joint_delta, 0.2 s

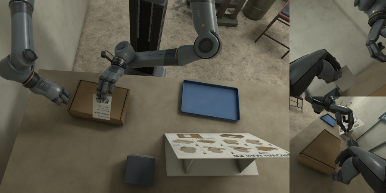R joints 54 47 -53 77 101 -68 -61, 618 -149 149, 0 -2 -100, 1 100 -2, 29, tips 17 24 124, 26 70 124, 6 70 125, -13 40 66. L joints 51 43 -95 106 -39 -86 120, 570 35 207, 78 -1 -62, -62 -6 -78, 0, tips 17 -40 123, 24 -54 124, 6 -52 124, -14 -42 57. Torso joints 727. Base. Camera 839 282 921, -42 -11 -90, -34 94 5

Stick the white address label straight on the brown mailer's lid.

R501499500498500499500501t500500500i500500500m500500500r500500500 L503431492485510464466500t501494498i500504498m500504498r500500500 B500500500
